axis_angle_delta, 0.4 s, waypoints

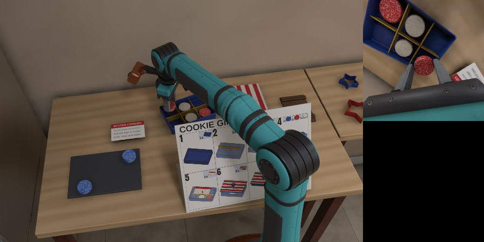R 577 368 73, 0 0 -100, -94 33 0, 47. Base. Camera -372 266 1088, 65 4 -76, 2 -100 -3

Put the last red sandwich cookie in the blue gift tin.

position: 0.1 -0.1 -1.2; rotation: -0.37 -0.88 0.31 0.2; gripper: 4.4
base: 0.0 0.0 0.0
